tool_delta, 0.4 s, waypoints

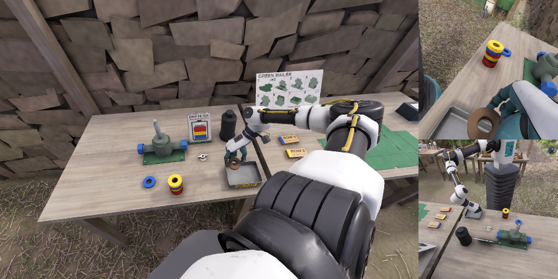R 116 638 438, 3 96 -26, -99 0 -12, 33, tips 15 14 124, 15 80 126, 6 45 63, -10 42 56, -22 42 51. Head -45 47. Camera 737, 0 74 67, 100 0 0

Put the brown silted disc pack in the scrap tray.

R516456534505497480485t501518497i502482497m500500500r500500500l500500500 E501500
